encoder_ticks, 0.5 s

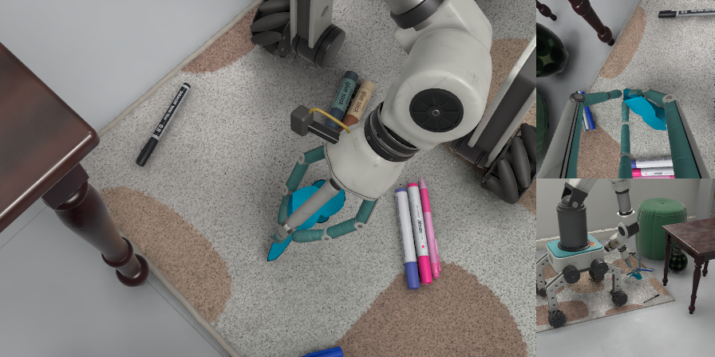R joints 43 5 -98 60 -13 -73 -69, 455 5 85, 44 -26 -86, -87 9 -48, 15, tips 0 -15 200, 12 7 200, -12 6 200. Torso joints 32. Base. Camera 662 149 916, -27 -23 -93, -60 80 -2
2541,2107,936,2729,1898,1220,1265,15,0,-15,200,12,7,200,-12,6,200,32,0,0,2048

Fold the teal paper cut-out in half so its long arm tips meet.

2537,2108,936,2739,1894,1211,1266,0,0,-2,199,2,1,199,-1,1,199,32,0,0,2048
